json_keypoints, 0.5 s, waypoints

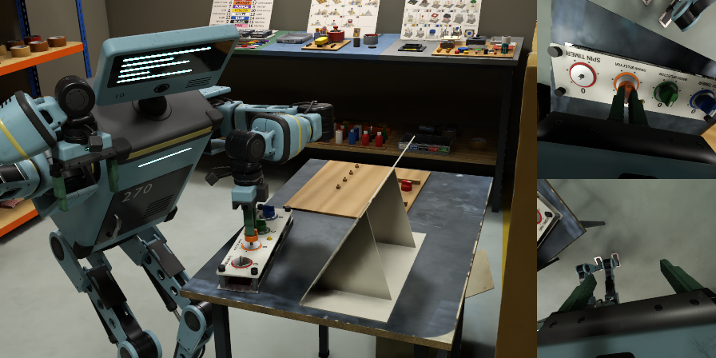R 337 -317 264, 0 -1 -100, 0 -100 1, 109. L 455 25 90, 1 1 -100, -47 88 0, 9. Base. Camera 1451 -956 776, -64 67 -37, 74 68 -4
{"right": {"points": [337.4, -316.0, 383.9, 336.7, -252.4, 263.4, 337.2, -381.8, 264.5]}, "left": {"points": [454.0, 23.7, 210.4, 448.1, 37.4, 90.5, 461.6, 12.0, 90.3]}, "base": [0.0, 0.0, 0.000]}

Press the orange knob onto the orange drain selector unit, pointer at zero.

{"right": {"points": [337.6, -315.7, 383.9, 336.8, -252.1, 263.3, 337.3, -381.4, 264.5]}, "left": {"points": [453.9, 23.9, 199.9, 450.0, 33.7, 79.9, 459.4, 16.0, 79.8]}, "base": [-0.1, 0.1, 0.000]}
